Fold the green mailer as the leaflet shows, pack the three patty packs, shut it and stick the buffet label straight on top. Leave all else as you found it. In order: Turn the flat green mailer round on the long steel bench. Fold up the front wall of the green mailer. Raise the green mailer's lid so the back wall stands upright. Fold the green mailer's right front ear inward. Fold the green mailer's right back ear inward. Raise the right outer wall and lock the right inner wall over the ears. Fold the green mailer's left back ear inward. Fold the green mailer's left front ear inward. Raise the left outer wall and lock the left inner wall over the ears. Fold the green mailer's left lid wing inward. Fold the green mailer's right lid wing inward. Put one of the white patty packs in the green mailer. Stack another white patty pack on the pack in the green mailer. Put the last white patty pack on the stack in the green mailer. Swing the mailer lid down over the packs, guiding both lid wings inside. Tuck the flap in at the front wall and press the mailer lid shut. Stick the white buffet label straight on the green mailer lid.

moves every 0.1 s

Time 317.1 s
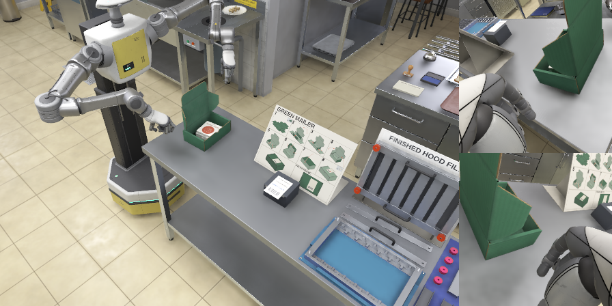C543 R420779585492598519599509495029t515520622i517582624m507547580r489543571e312725557 L491771693479598503469491594049t511495634i516407634m506453581r489457572e473692798

R502497512513515496500 L489509474493486511500t502490492i500509490
R502498513513514497500 L489509474494486511500t503490490i500504495
R502498512513514497500 L490509474494486512500t501496495i500504495
R503498512513515496500 L490509474493485512500t501497496
R502499511513515496500 L491507476493485511500t501498498
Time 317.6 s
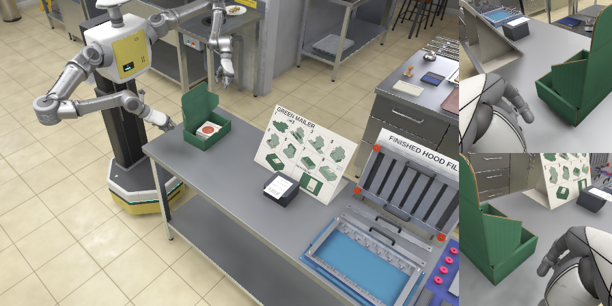C543 R422777591504592540596508473029t515520622i517582624m507547580r489543571e307729558 L486775679462591486449492586032t514483625i516417625m506453581r489457572e479698791

R502499510513514496500 L491505481493485511500
R504498508512514495500 L494502486492485510500t499499502i500504499m500500499r500500499
R505498506512515495500 L496500491491485510500t500501501i500501500
R505498504512515495500 L497499493491485510500t500500501i500501500
R505498504512515494500 L498498494492485510500t501499498i500498500
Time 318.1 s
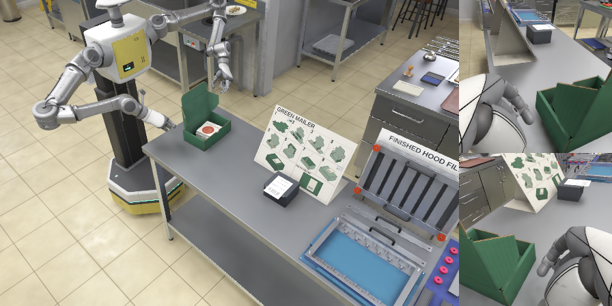C543 R425776596525579557585510448029t515520622i517582624m507547580r489543571e303737560 L483776669452579461428491569030t514482624i517419623m506453580r489457571e480709792

R506498504511515494500 L498498494492484510500m500500501
R506498504511516494500 L497498494492484510500i500499500
R505498505511516494500 L497499494491485510500
R505499505512515494500 L497499494491485510500
R505500505512515495500 L496499495491485510500
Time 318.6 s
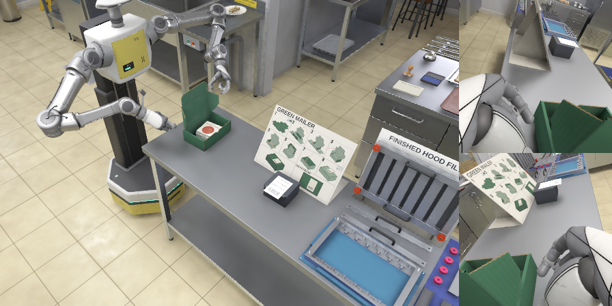C543 R430775598549562561569515429029t515520622i517582624m507547580r489543571e301754565 L482775665453563438414485549029t515481622i517418623m506453581r489457571e478724796

R505500506512515495500 L495499494492485510500e495535503
R503499505509512496500 L496500495494488508500e497526500
R501499503504506497500 L498500497496493504500
hold
R499500500500500500500 L499499501
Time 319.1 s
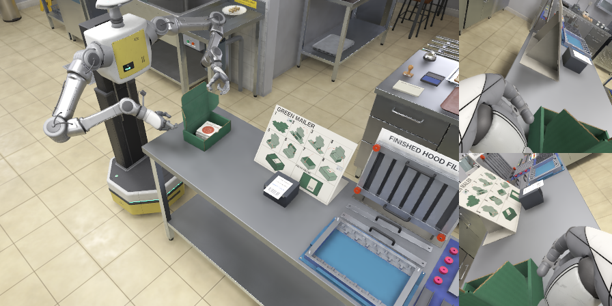C543 R432774599562552559558521421029t515520622i517582624m507547580r489543571e301766571 L481774662459552425409480536029t515481622i517418623m506453581r489457571e477735797

L499499501
hold
R506499508 L493499493500501500500
R517500520e528515502 L484499479501501501500
R524500526e538519504 L480500470
